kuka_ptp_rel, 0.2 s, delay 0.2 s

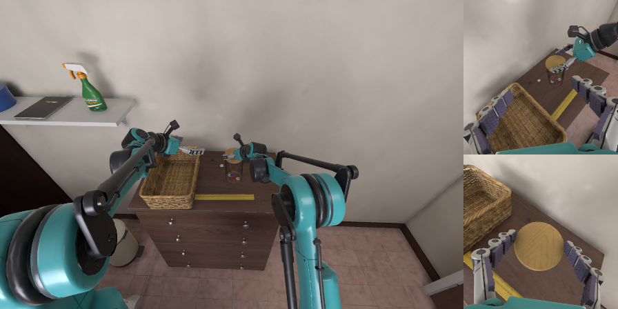R joints -10 45 126 19 44 153, 807 18 191, 66 35 -66, 47 -88 0, 98. L joints 15 19 117 47 59 115, 688 194 341, 66 -47 -59, -58 -81 0, 116. Torso joints 309. Camera 60 4 872, 73 3 -68, 4 -100 0

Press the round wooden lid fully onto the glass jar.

R: PTP_REL {A1 0.04, A2 0.53, A3 0.49, A4 0.03, A5 0.03, A6 -0.04}
R: GRIP(84.3)
L: PTP_REL {A1 -0.01, A2 0.07, A3 0.00, A4 -0.01, A5 0.00, A6 0.02}
